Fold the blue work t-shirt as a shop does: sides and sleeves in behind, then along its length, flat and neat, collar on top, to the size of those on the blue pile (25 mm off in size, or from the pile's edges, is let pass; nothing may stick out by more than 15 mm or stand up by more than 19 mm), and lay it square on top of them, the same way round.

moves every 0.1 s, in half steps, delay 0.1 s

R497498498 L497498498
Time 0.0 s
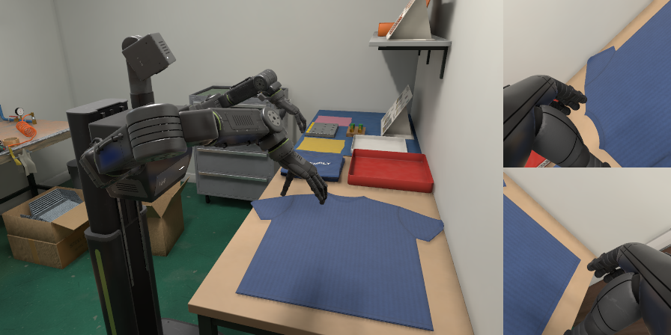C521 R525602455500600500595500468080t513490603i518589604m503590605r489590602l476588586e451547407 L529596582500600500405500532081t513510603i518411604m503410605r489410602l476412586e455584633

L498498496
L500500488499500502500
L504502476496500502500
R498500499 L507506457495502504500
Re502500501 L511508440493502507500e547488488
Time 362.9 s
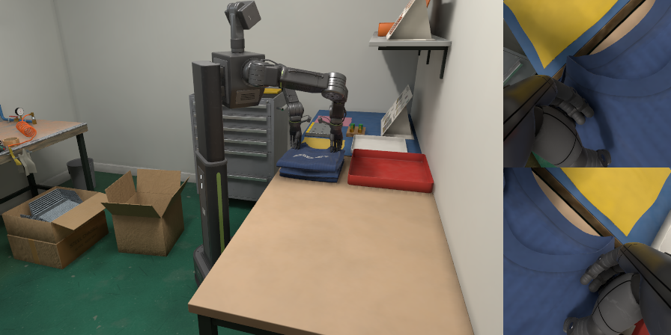C521 R596657696485589456529546584040t512513604i518566605m503566605r489566602l477567592e580566636 L552657711485589456472454416040t513487604i517434605m503434605r489434602l477432592e533571772

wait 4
Rm499503500 Lr499499499
Li501496500
hold
Rm500503501
hold
Lr500500501
Li500496500m500494501
Lr501500501
R499498502t500499500r500501500l500501500 L498500503t500501500l500499500
R499492502 L498494503500502500500m500494500r501499500
R499484502i500506499m500504500r500502500l500502500 L501488503t500502500i500495500m500493500r500498500
R498476499t500499500 L501482503500504500500i500495500l500499500
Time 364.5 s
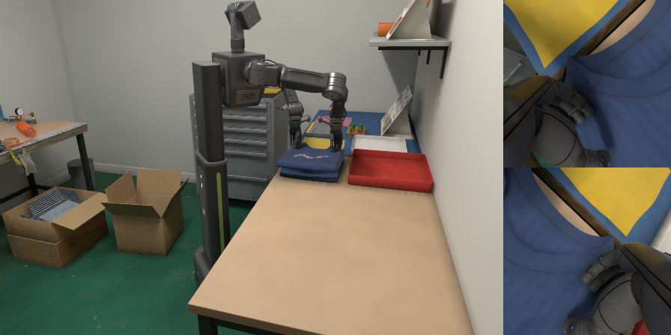C521 R596656696485589456529546584042t512513604i518568605m503567606r489566602l477568592e580566636 L552656711485589456472454416042t513487604i518433605m503433605r490433602l477432592e533571773

R497472498501500498500t500498500i500504499m500504500r500502500 L502478501t500502500i500495500m500494500r500498500l500498500
R494468494503500499500i500499500m500501500 L500474500501506498500r500499500
R494466494504500498500t500497500i500498501r500502500l500502500 L501472498501506498500t500502500i500499500r500498500l500498500e506476499
R494466491506500499500t500498500i500497501m500499500 L501472498501508498500i500502500m500503500
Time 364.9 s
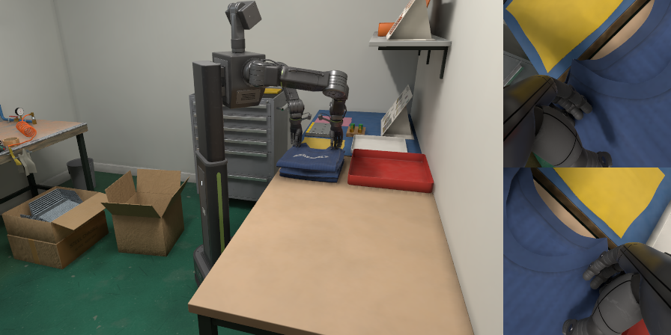C521 R596652696486589457529545584047t512511604i518572605m503571606r489568602l477570592e580564634 L553653711484589457470454416049t513489604i518428605m503426605r490432602l477430592e533569773

R492468490506500499500t500497500i500500501m500500499r500503500l500503500e499478480 L501474498503510499500t500503500i500501500m500503500r500498500l500498500
R493470488506500499500m500501500r500502500 L502476497503512499500i500501500r500498500
R493474486507500497500t500497500i500503500m500503500r500503500l501503500 L504476498504512498500t500504500i500498500m500499500r500497500l500498500
R490476482509500497500 L507478497504514498500l500498500
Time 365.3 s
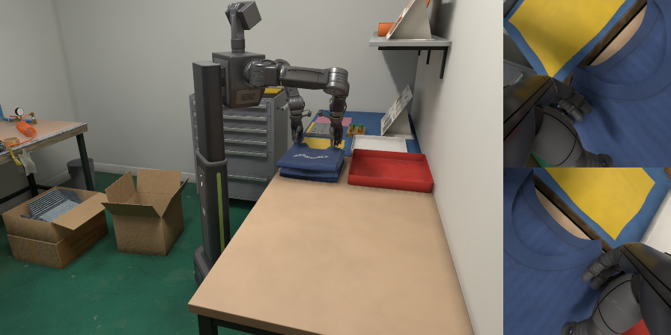C521 R595647694487591460529542586050t512508604i518571606m503571605r489571602l476573592e579560630 L554649710482589459465455418050t512492604i518429605m503429605r490429602l477427592e534565773

R487478472512500496500t500496500i500504500m500504500r500504500l500503499 L509478497505518496500t500504500i500496500m500496500r500496500l500496500
R483478465515500495500 L512480493508522496500t500503500
R478480457519502493500t500496500i500503500m500503500r500504500l500504499 L514478493509526494500t500503500i500497500m500496500r500496500l500497499
R472480448522502493500t500496500i500503500m500504500r500504500l500505498 L517480492509530494500t500504500i500496500m500496500r500496500l500497499
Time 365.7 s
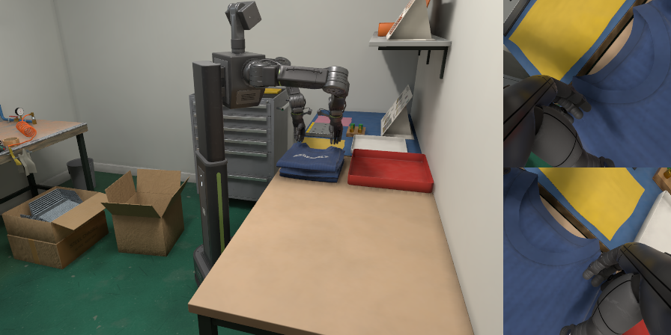C521 R594644690489594467530535589058t512504604i518575606m503575605r489575602l477575592e577558622 L556646710480591464456459420058t512496604i518425605m503425605r490425602l477424591e535562772

R467482440524502492500t501496500i500503500r500504500 L520480492510534492500t500504500l500496498
R465482436527502492500t501495500i500505500m500505500r500505500l500504498 L520480492511536491500t500505500i500495500m500495500r500495500l500495498
R463484433528504490500 L521482490512538489500i500497500m500497500r500497500e510472473
R461486431531504489500t500495500i500505500m500505500r500505500l500504498 L521484490512540489500t500505500i500495500m500495500r500495500l499495498
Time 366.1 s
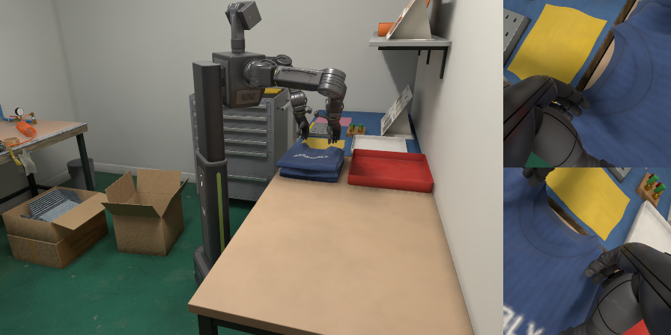C521 R589641680494598480533521592068t513499604i518580606m503580605r489580603l477580589e570558606 L559643709478594473440465428068t512501604i518420605m503420605r490420603l477420590e536559768

R460488433531504489500l500502499 L523486491510542488500
R461490436528504490500t500496500i500503500m500504500r500504500l500502499 L521490490510542488500t500504500i500496500m500496500r500496500l500497498e504494486
R461494443527504492500t500497500i500503500m500504500r500503500 L520492492508542488500t500503500i500497500m500496500r500496500l500497498e501500496
R464496450525504490500 L520496492508540488500e499512502
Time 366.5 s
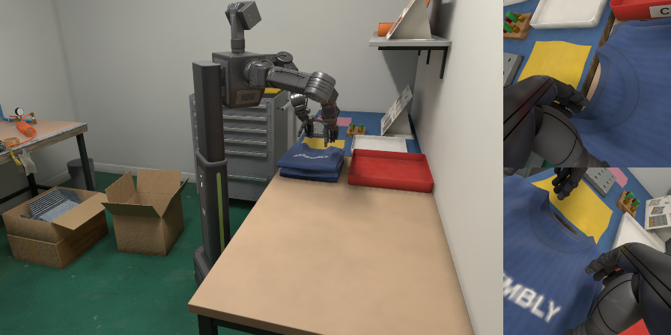C521 R584639670500600497536503593078t513494604i518585606m503584605r489585603l477583588e556559589 L563641707479597484422474443078t512506604i518415605m503416605r489415603l477417588e538555765

R466498456523504491500t500498500i500502500r500502500l500501500 L519496493506540487500t501502500i500499500m500498500e500504500
R466502461523504491500 L517498492505538489500
R465506463523504491500t500499500m500501500l500502499 L514498493505540489500i500499500m500499500r500498500l499496498
R463508466523504491500t500499500l500502499 L514500493503540488500t500501500m500499500
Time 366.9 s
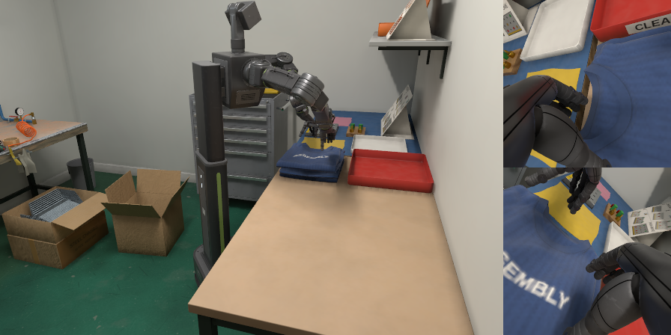C521 R579639663505599511537488592080t513492604i518587605m503587605r489588603l477585588e544559580 L567640706483598492410481461081t513508604i518413605m503413605r489413603l477417588e538556765

R463510466520504492500i500501500m500502500r500501500l500503499 L513500494503540488500i500499500m500498500
R460512469518504490500e469500485 L513502494502538489500e496510514
R461514472517504492500t500499500i500501500r500502500 L513500494502538489500t500501500i500498500l500499499
R455518478519502493500e467508485 L513502494499536490500e489532528
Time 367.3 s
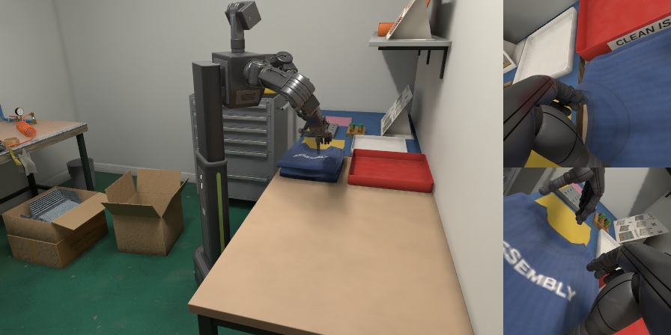C521 R574640657511597522539476589080t513491604i518588605m503588606r489589603l477586587e535559575 L569640705488599498402488482081t513509604i518412605m503411605r489411603l476413586e537555765

R453520481520502494500t500499500e453518484 L512502496499536490500t500501500m500499500r500499500e486538529
R457520481519504493500e471510490 L512504496499536490500e484544535
R464522481517508489500e484504495 L511504498499534490500e484542532
R468520484514506490500e504496501 L509504497498534492500e483540530
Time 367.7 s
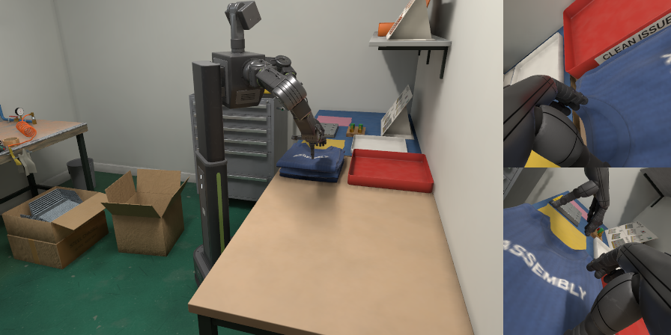C521 R567643654514594532539465585080t513490603i518588605m503589606r489590603l477586587e527560573 L572641704493600500400493503081t513510603i518413605m503411605r489410603l477415587e536560770

R469520485513504492500i500501500m500501500l499502499e516494505 L508504498498532492500i500498499e484534525
R470520487512504493500 L508506498498530492500
R472518489511504495500 L508506498498528492500
R472518491511504495500 L508504498497524493500
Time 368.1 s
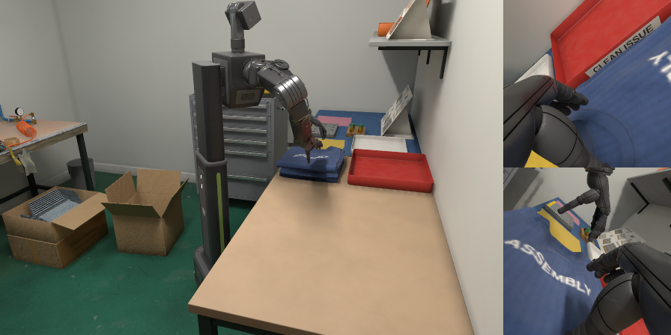C521 R563647652520590538540457581080t513490603i518588605m503589606r489590603l476587586e528560573 L574642703497600500402497521081t513510603i518414605m503411605r489410603l477415587e533566774

R476514493508502496500 L506504499499520494500
hold
hold
L497498501500502500500
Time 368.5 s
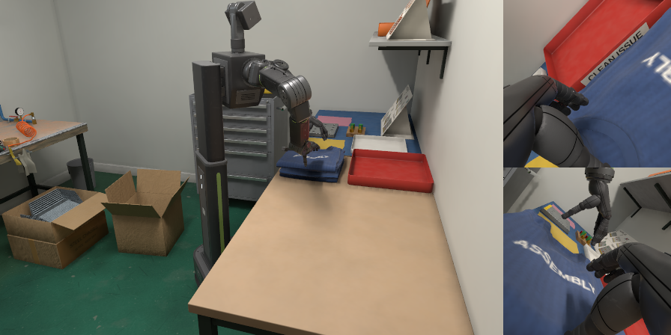C521 R560649651522588542540453578080t513490603i518588605m503589606r489590603l476587586e532560574 L576643703500600500405500531081t513510603i518415605m503411605r489410603l477415587e532566776

hold
hold
hold
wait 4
Lt500501500i500495499
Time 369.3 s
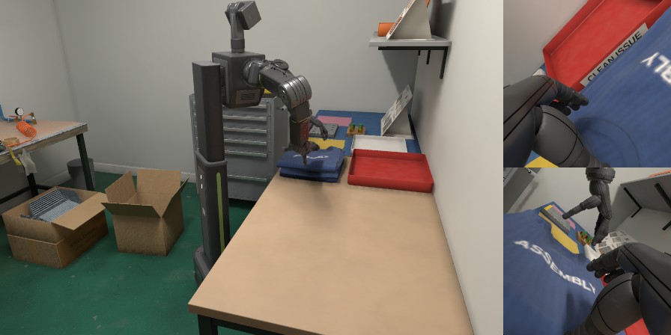C521 R559649651522588542540453579080t513490603i518588605m503589606r489590603l476587586e532560574 L575643703500600500405500532081t513510603i518415605m503411605r489410603l477415587e532566776

Lt500505498i500491496m500497498r500499499
Lt499512494i500485493m500490495r500494497l499495497
Lt500516490i500483489m500485491r500488493l499490493
Lt500515489i500485489m500485490r500486491l498483486
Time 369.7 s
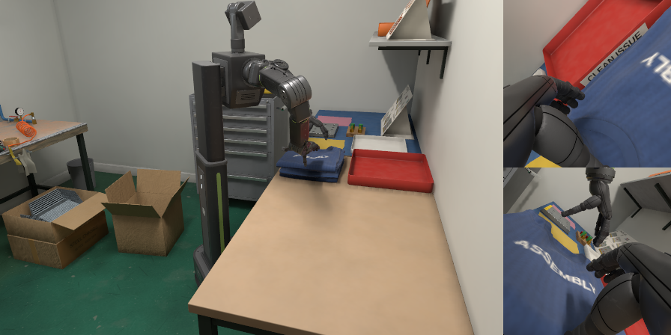C521 R559649651522588542540453579080t513490603i518588605m503589606r489590603l476587586e532560574 L575643703500600500405500532081t512518600i518403600m503404602r489407601l477413586e532566776

Lt500510491i500490491r500486489l498483485
Lm500493494
Lr500494495
Ll499498497
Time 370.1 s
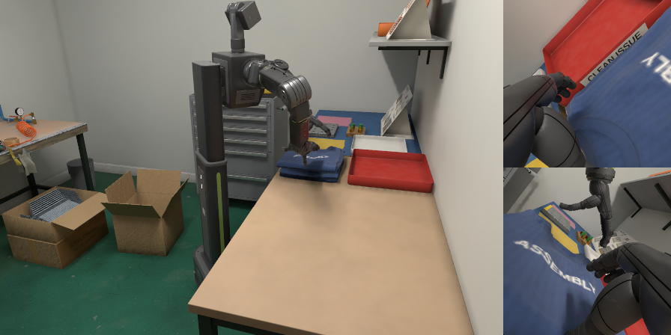C521 R559649651522588542540453579080t513490603i518588605m503589606r489590603l476587586e532560574 L575643703500600500405500532081t512531590i518390590m503391593r489391589l475396571e532566776

R498500503 L497502501
R498504503 L497512501
R498508503 L497522501
R499510502 L497532501498500499500l500500501e492538502
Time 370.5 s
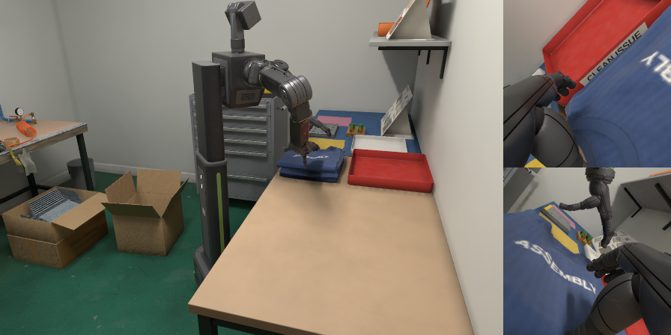C521 R559649651522588542540453579080t513490603i518588605m503589606r489590603l476587586e533560574 L575644703500600500405500532081t512531589i518390590m503390591r489389588l474395569e532566776

R499512502 L497538501e486552503
R498514503 L497542501l501500500
R498514503 L496544502l500500499
R498514503 L496544502l500500499
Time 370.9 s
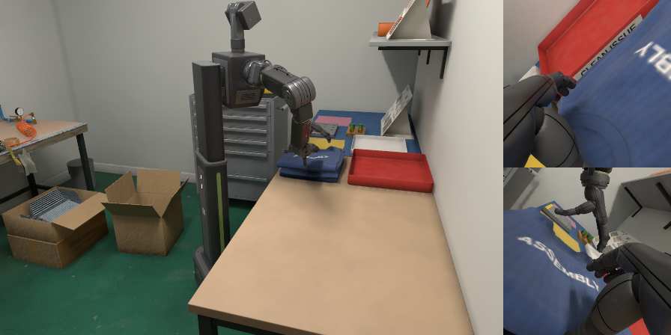C521 R560652651522588542540453579080t513490603i518588605m503589606r489590603l476587586e536561576 L575650703500600499405500532081t512531589i518390590m503390591r489389588l474395570e531573776

R498514503e517512511 L497542501
R499512502e511512509 L497536501l500501502
R499508502e507510504 L497528501
R497504501
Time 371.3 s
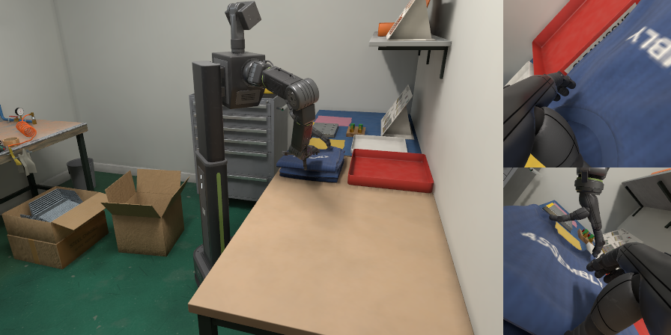C521 R560654651522588542540453579080t513490603i518588605m503589606r489590603l476587586e539562577 L575657703500600499405500532081t512531589i518390590m503390591r489389588l474395570e530579775

Ll500499499
hold
L497500501
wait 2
R499502502 L497500501
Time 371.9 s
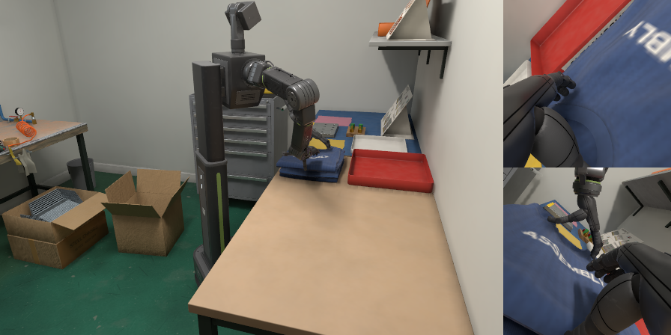C521 R560655651522588542540453579080t513490603i518588605m503589606r489590603l476587586e539563578 L575659703500600499405501532081t512531589i518390590m503390591r489389588l474394569e529580774

R499504502 L499504502
R499508502 L499506502
R497510501 L499506502
R497510501e506510506 L497506501
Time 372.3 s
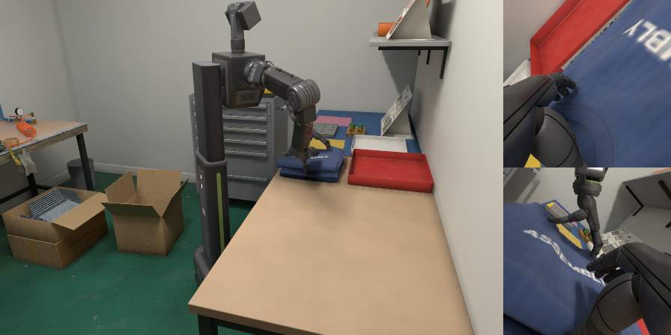C521 R560655652522588542540453579080t513490603i518588605m503589606r489590603l476587586e540563578 L575659703500600499405501532081t512531589i518390590m503390591r489389588l474394569e529581774

R497510501e504512505 L497506501
R497512501e502512504 L497508501
R497512501t500499500 L497508501
R497498501 L497496501
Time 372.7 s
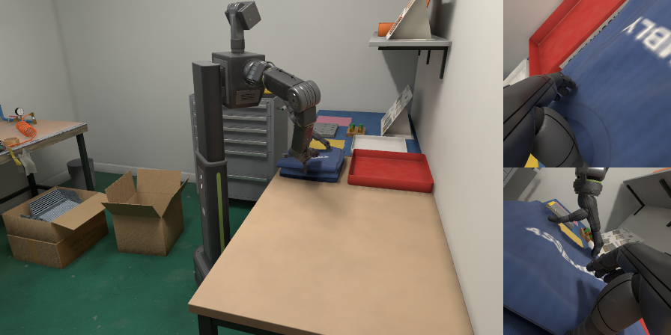C521 R560657651522588542540453579080t512490603i518588605m503589606r489590603l476587586e541565579 L575661703500600499405501532081t512531589i518390590m503390591r489389588l474394569e529581774

R499494502
hold
hold
hold
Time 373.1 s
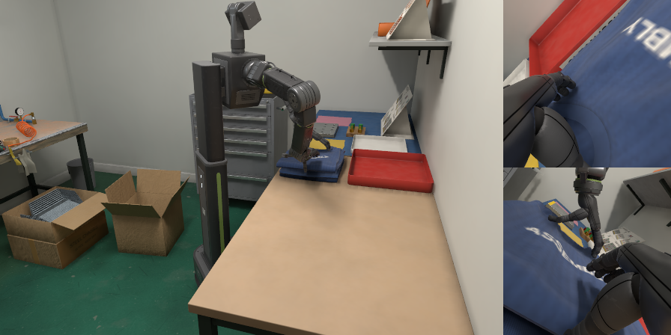C521 R560657651522588542540453579080t512490603i518588605m503589606r489590603l476587586e540565578 L575660703500600499405501532081t512531589i518390590m503390591r489389588l474394569e529581774

hold
R497500501 L499502502
R497502501503500499500 L499506502
R497504501 L497510501501500498500
L497512501
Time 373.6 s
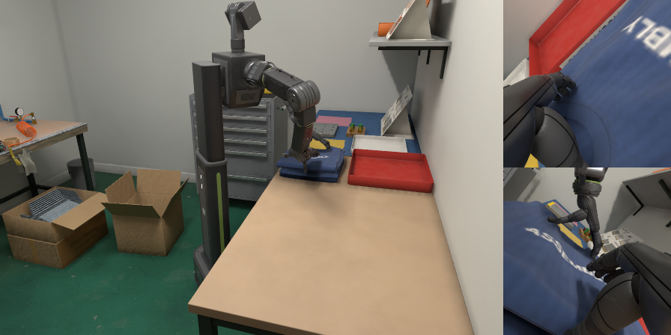C521 R560657651522588542540452578080t512489603i518588605m503589606r489590603l476587586e540565578 L575661703500600499405501532081t512531589i518390590m503390591r489389588l474394569e529582774

R497506501t501500500 L497512501
R499506502 L497512501
R499508502 L497510501
L497510501
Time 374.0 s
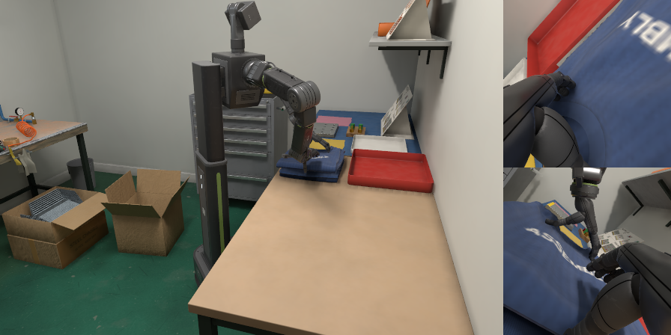C521 R560657651522588543540452578080t512490603i518588605m503589606r489590603l476587586e541565579 L575663703501600500405501532081t512531589i518390590m503390591r489389588l474394569e528583773

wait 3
Lt501500500
Lm501500500
Rt501500500
hold
Rt502499500 L499500502
